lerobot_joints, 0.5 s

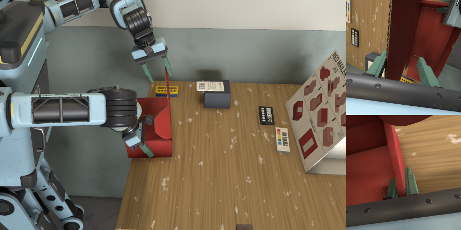R joints 93 -3 -125 97 51 -68 121, 401 34 24, 49 -3 -87, -5 -100 1, 10. L joints 108 42 -96 116 80 -81 -22, 450 161 264, 33 -3 -94, -94 11 -34, 60. Torso joints 519. Base. Camera 412 -1010 917, 6 82 -58, 100 -8 -1
{"right_j1.pos": 93.2, "right_j2.pos": -3.1, "right_j3.pos": -125.3, "right_j4.pos": 96.7, "right_j5.pos": 50.7, "right_j6.pos": -68.2, "right_j7.pos": 121.1, "right_grip.pos": 9, "left_j1.pos": 107.6, "left_j2.pos": 42.3, "left_j3.pos": -95.6, "left_j4.pos": 115.9, "left_j5.pos": 79.5, "left_j6.pos": -80.8, "left_j7.pos": -21.9, "left_grip.pos": 54, "t1.pos": 519.1, "forward.pos": 0.0, "left.pos": 0.0, "turn_left.pos": 0.0}

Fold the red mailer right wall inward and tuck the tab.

{"right_j1.pos": 93.9, "right_j2.pos": -3.3, "right_j3.pos": -125.5, "right_j4.pos": 98.5, "right_j5.pos": 48.5, "right_j6.pos": -70.9, "right_j7.pos": 123.2, "right_grip.pos": 40, "left_j1.pos": 108.1, "left_j2.pos": 42.4, "left_j3.pos": -95.4, "left_j4.pos": 116.4, "left_j5.pos": 79.6, "left_j6.pos": -81.2, "left_j7.pos": -21.5, "left_grip.pos": 54, "t1.pos": 518.0, "forward.pos": 0.0, "left.pos": 0.0, "turn_left.pos": 0.0}
